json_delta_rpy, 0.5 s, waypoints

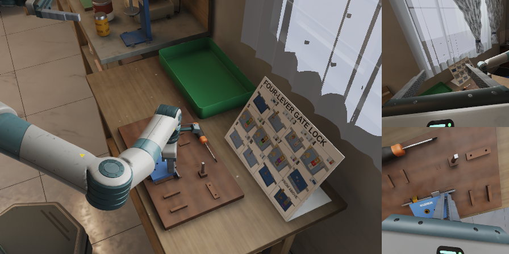R 505 -531 56, 1 1 -100, -74 -67 -1, 8. L 557 -101 512, 56 -83 -7, -83 -55 -12, 128. Base. Camera -52 -1135 1125, 51 47 -72, 67 -74 0

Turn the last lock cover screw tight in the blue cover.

{"right": {"position": {"x": 0.2, "y": -0.3, "z": 0.6}, "rotation": {"roll": -0.4, "pitch": 0.4, "yaw": -74.5}, "grip": 0.00}, "left": {"position": {"x": -0.3, "y": 0.0, "z": 0.1}, "rotation": {"roll": 0.0, "pitch": 0.1, "yaw": 0.0}}, "base": {"forward": -0.1, "left": 0.0, "turn_left": 0.0}}
